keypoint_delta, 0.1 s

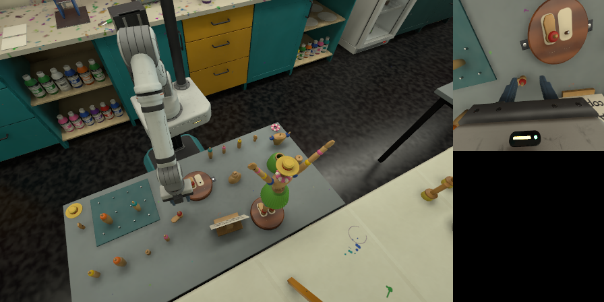R -173 858 361, 0 100 1, 96 -1 28, 47. Base. Camera 1662, 1 82 57, 100 -1 0

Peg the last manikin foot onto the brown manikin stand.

R493502478509501481492501518 B500500500
